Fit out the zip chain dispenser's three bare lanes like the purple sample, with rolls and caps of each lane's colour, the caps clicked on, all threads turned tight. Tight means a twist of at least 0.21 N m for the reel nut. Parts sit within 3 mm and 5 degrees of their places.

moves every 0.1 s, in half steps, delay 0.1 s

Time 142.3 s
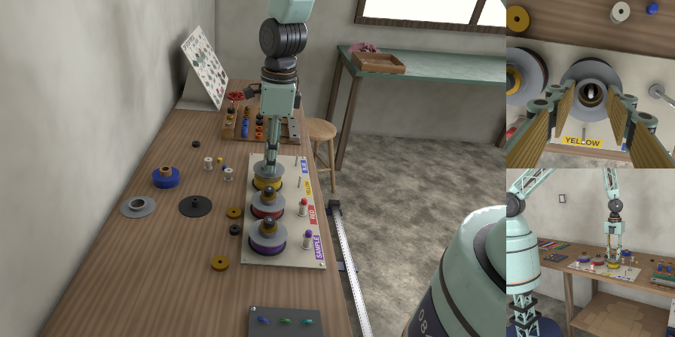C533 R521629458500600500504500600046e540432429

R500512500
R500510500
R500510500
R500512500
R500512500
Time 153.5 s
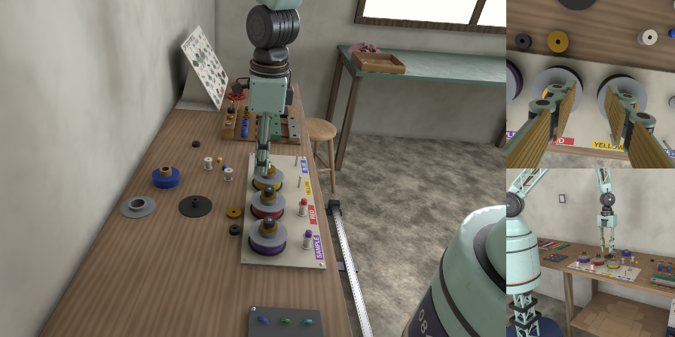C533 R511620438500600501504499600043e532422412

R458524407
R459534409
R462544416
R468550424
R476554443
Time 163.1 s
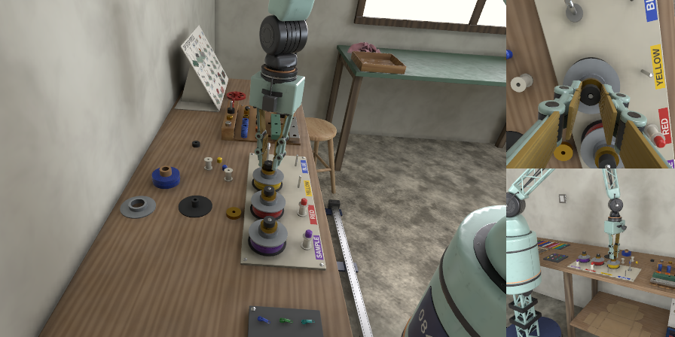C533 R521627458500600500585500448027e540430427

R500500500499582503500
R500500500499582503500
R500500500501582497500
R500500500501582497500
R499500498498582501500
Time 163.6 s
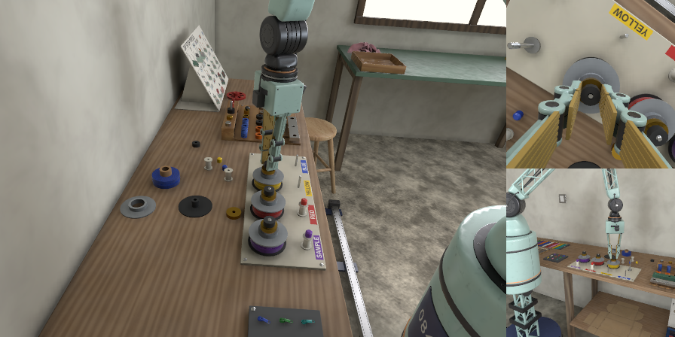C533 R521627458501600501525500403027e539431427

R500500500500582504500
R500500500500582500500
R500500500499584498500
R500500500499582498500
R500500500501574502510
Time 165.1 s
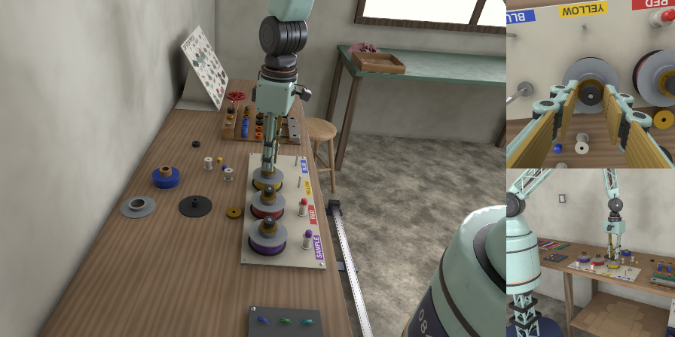C533 R521627458500600500488500401036e540431427

R500500500500418500500
R500500500500418500500
R500500500500418500500
R500500500500418500500
R500500500500418500500
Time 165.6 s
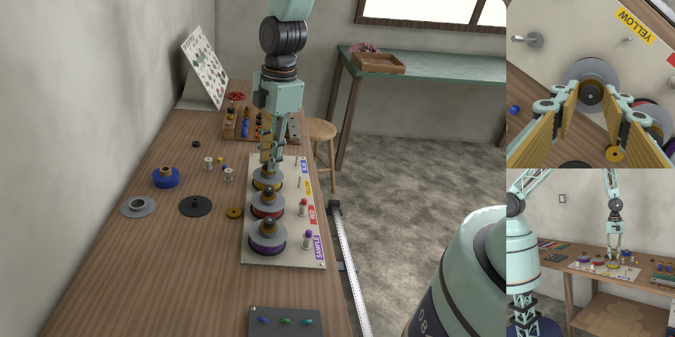C533 R521627458500600500560500420036e540431427

R500500500500418500500
R500500500500418500500
R500500500500418500500
R500500500500418500500
R500500500500418500500
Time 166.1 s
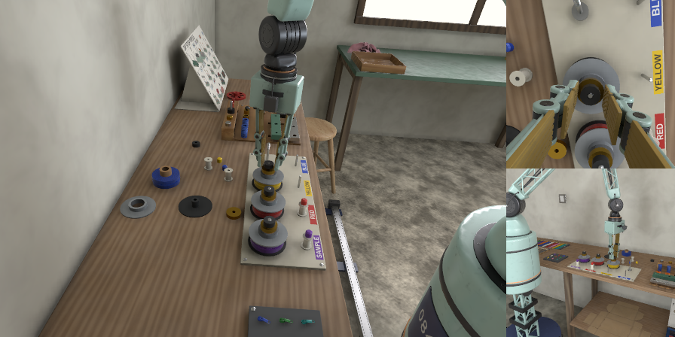C533 R521627458500600500599500484036e540431427

R500500500500420500500
R500500500500420500500
R500500500500418500500
R500500500500418500500
R500500500501418502500
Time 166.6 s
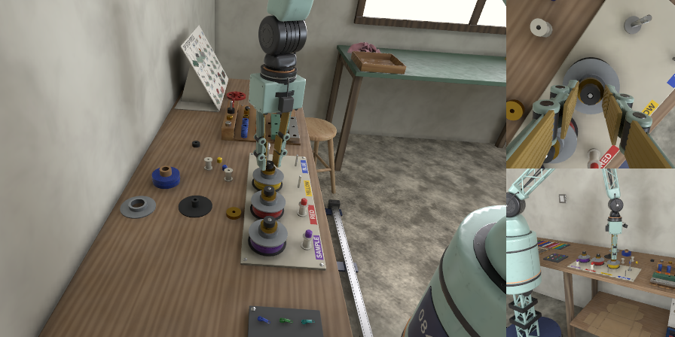C533 R521627458500600500582500557036e540431427

R500500500501418502500
R500500500500418500500
R500500500500418500500
R500500500500418500500
R500500500502418499500
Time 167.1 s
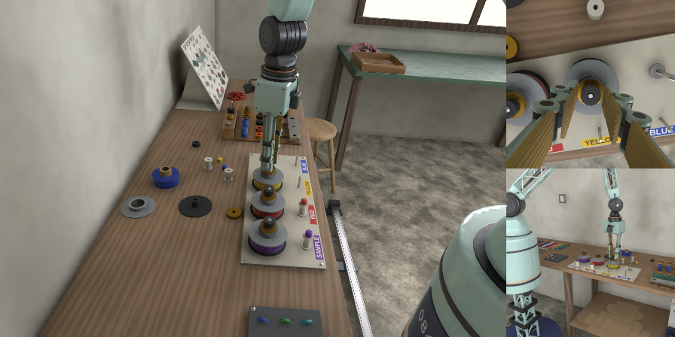C533 R521627458500600500520500598036e540431428

R498500501502418499500
R500500500500418500500
R502500499500418500500
R500500500500420500500
R499500498500418500500
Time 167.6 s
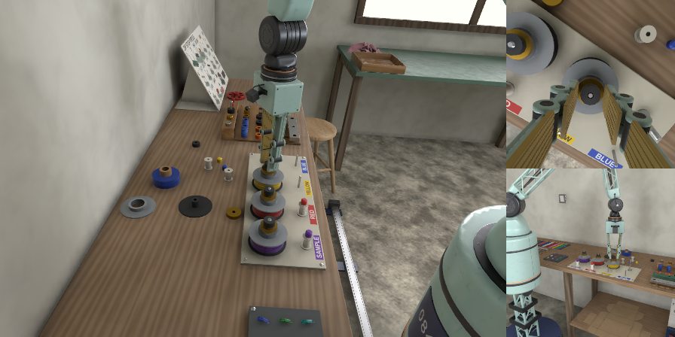C533 R521627458500600500446500584036e540431427

R500500500500418500500
R500500500500418500500
R500500500500418500500
R500500500500426500500
R500500500500456500500
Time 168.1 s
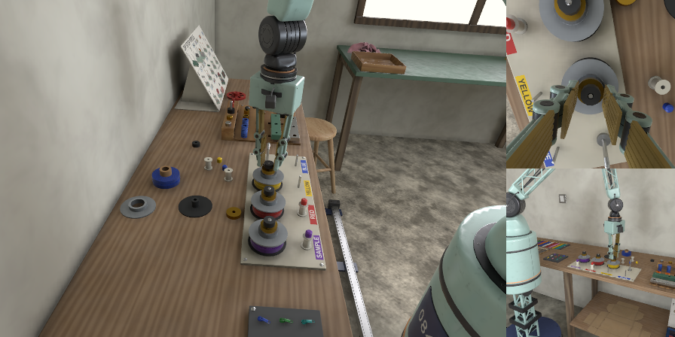C533 R521627458500600500403500524036e540431427

R500500500500486500500
hold
R500500500500500500483
hold
hold
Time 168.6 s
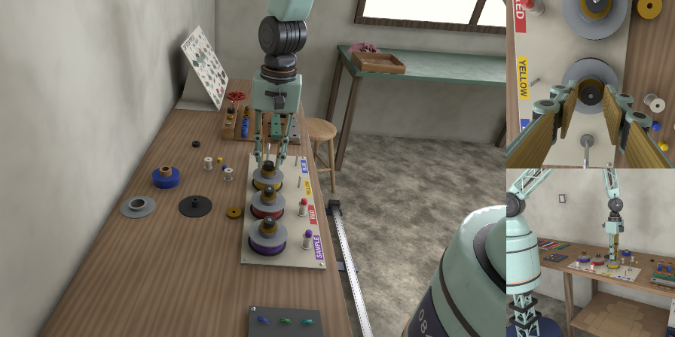C533 R521627458500600500401500511033e540431427

hold
hold
hold
R500500500500534500500
R500500500500568500500
R500500500500582500500
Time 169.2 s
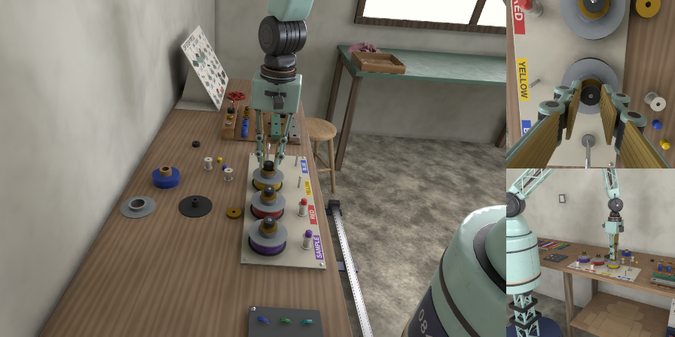C533 R521627458500600500404500528027e540431427

R500500500500582500500
R500500500500582500500
R500500500500582500500
R500500500500582500500
R500500500500584500500
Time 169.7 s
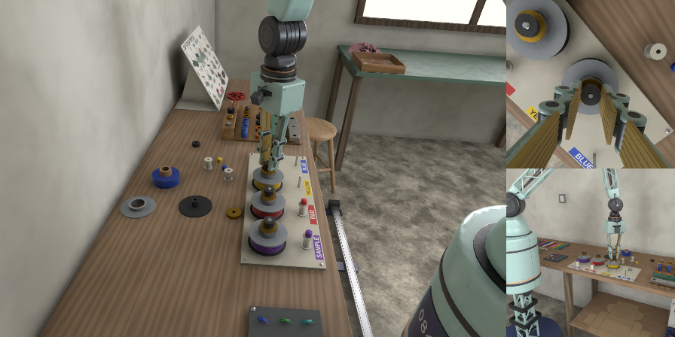C533 R521627458500600500450500587027e540431427

R500500500500582500500
R500500500500582500500
R500500500500582500500
R500500500500582500500
R500500500500582500500
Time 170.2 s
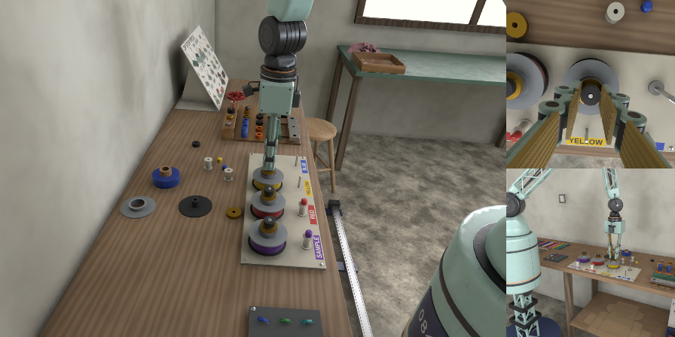C533 R521627458500600500524500597027e540431427

R500500500500582500500
R500500500500582500500
R500500500500582500500
R500500500500582500500
R500500500500582500500
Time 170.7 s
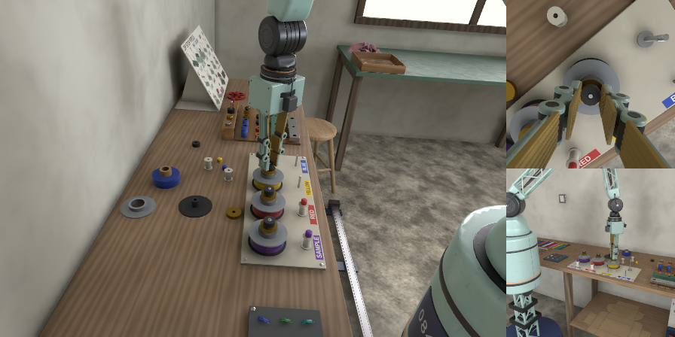C533 R521627458500600500585500553027e540431427

R500500500500582500500
R500500500500582500500
R500500500500582500500
R500500500500582500500
R500500500500582500500
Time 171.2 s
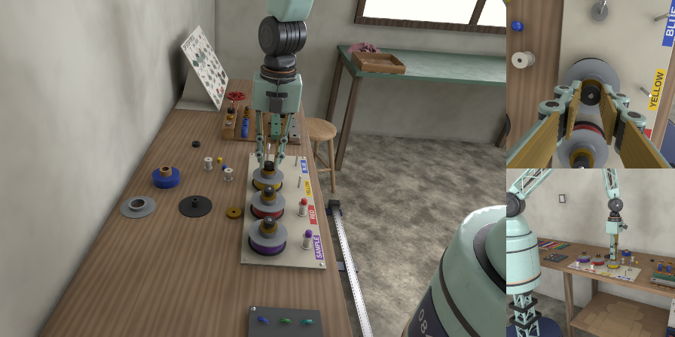C533 R521628458500600500598500479027e540431427

R500500500500582500500
R500500500500582500500
R500500500500582500500
R500500500500582500500
R500500500498582501500
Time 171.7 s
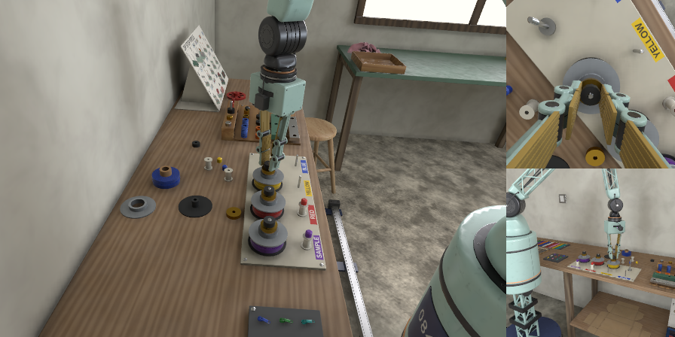C533 R521628458500600500556500417027e540431427

R500500500498582501500
R500500500500582500500
R500500500501582497500
R500500500500582500500
R500500500499582503500
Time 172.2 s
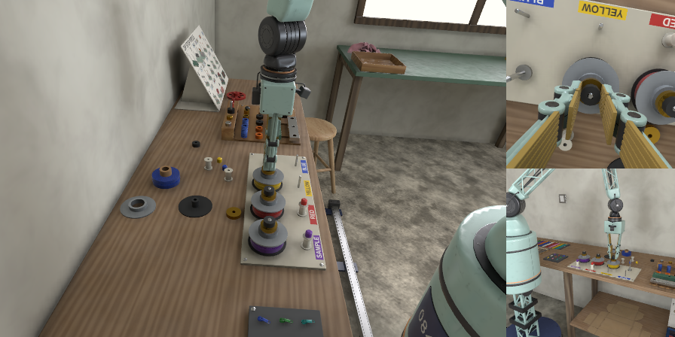C533 R521628458501600500484500401027e540431427

R500500500501584502500
R500500500499580498510
R500500500499552498509
hold
hold
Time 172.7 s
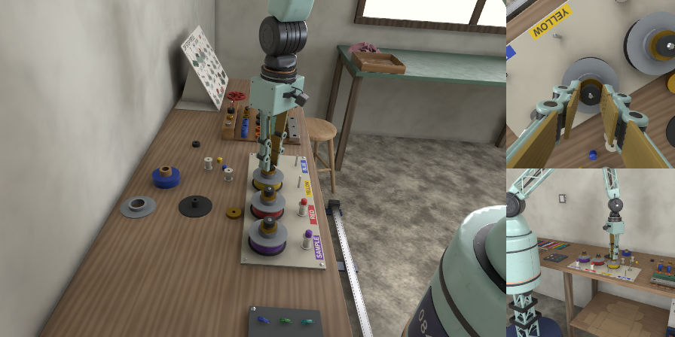C533 R521628458500600500429500429037e540431428

R500500500500496500500
R500500500500468500500
R500500500500436500500
R500500500500420500500
R500500500500418500500
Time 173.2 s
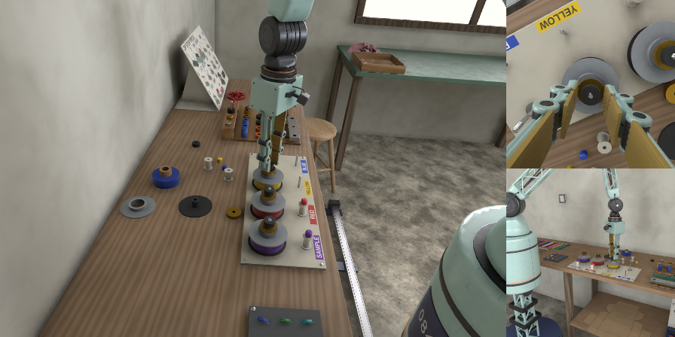C533 R521628458500600500454500411036e540431428

R500502500500418500500
R500500500500418500500
R500500500500418500500
R500500500500418500500
R500500500500418500500
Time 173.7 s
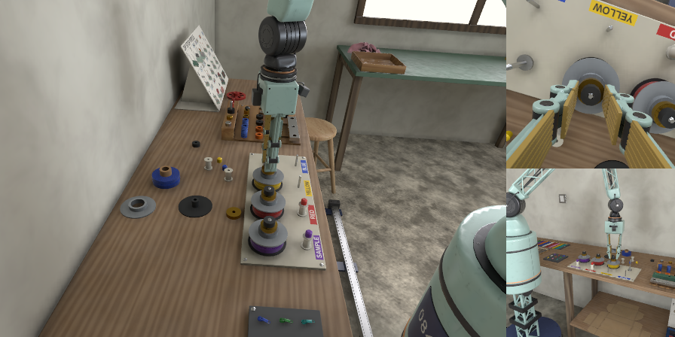C533 R521628458500600500528500404036e540431428

R500500500500418500500
R500500500500418500500
R500500500500418500500
R500500500500418500500
R500500500500418500500
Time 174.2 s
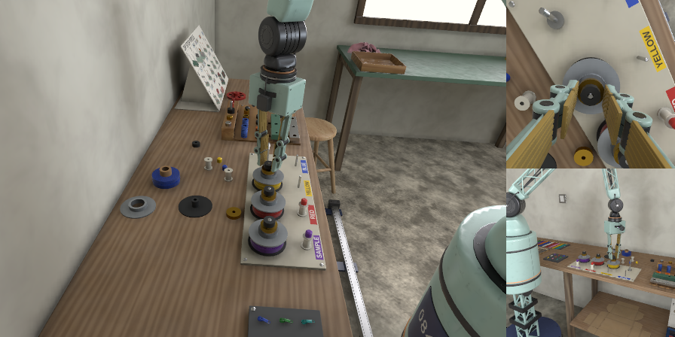C533 R521628458500600500587500451036e540431428

R500500500500418500500
R500500500500418500500
R500500500500418500500
R500500500500418500500
R500500500500418500500
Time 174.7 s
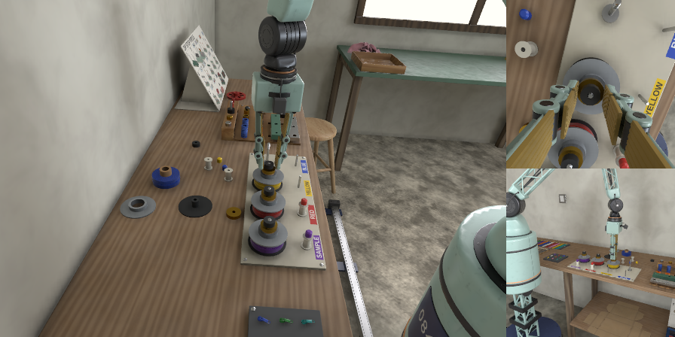C533 R521628458500600500597500525036e540431428

R500500500500418500500
R500500500500418500500
R500500500500418500500
R500500500500418500500
R500500500500418500500
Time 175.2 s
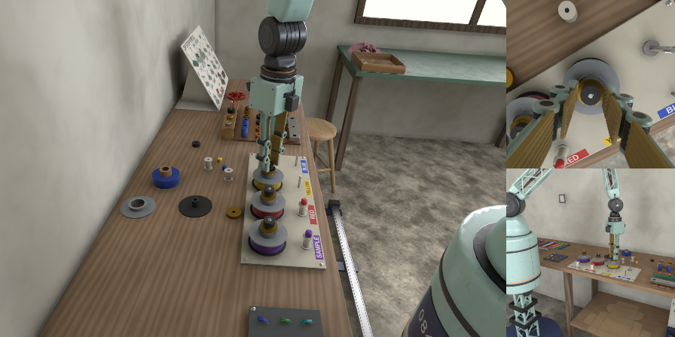C533 R521628458500600500552500585036e540431428

R500500500500418500500
R500500500500420500500
R500500500500418500500
R500500500500418500500
R500500500500418500500
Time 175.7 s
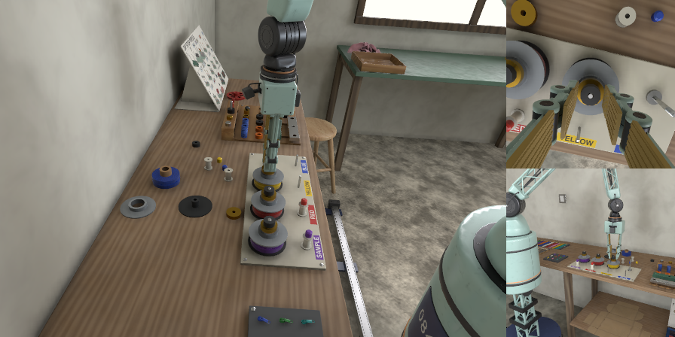C533 R521628458500600500479500598036e540431428

R500500500500418500500
R500500500500418500500
R500500500501418502500
R500500500500418500500
R500500500500418500500
